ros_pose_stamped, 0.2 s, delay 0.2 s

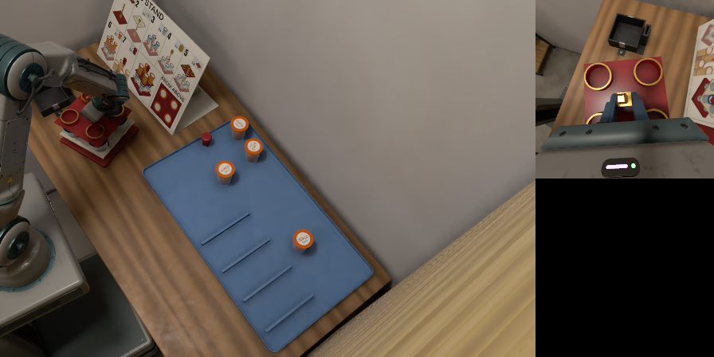R 379 325 126, -24 44 -87, 88 48 0, 24. Base. Camera 262 -564 1330, 33 34 -88, 84 -52 12
pose: {position: {x: 0.3794, y: 0.3247, z: 0.1256}, orientation: {x: -0.493, y: -0.831, z: -0.132, w: 0.222}}
gripper: {position: 0.0238}
base: {forward: 0.0000, left: 0.0000, turn_left: 0.000}

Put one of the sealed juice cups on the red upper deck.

pose: {position: {x: 0.3788, y: 0.3242, z: 0.1258}, orientation: {x: -0.493, y: -0.830, z: -0.130, w: 0.225}}
gripper: {position: 0.0790}
